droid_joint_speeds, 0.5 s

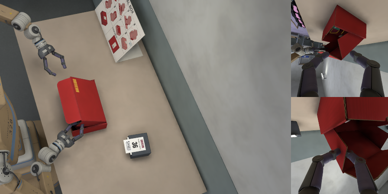R joints 42 42 -100 130 55 -38 -55, 418 -95 152, 84 50 -20, -47 86 18, 0, tips 0 -4 144, 0 9 147. L joints 79 82 -87 125 -27 16 -9, 381 225 199, 36 -78 -50, 86 49 -14, 56, tips 0 36 146, 0 -36 147. Torso joints 469. Base. Camera 284 -568 1760, 29 30 -91, 93 -33 19

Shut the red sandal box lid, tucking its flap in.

[0.00, 0.00, 0.00, 0.00, 0.00, 0.00, -0.01, 1.00, 0.000, -0.002, 0.003, 0.000, -0.002, -0.002, 0.86, -0.71, 0.02, -0.36, -1.14, 0.29, -0.29, 0.56, 0.000, 0.000, 0.000, 0.000, 0.000, 0.000, 0.001, 0.000, 0.000, 0.000]
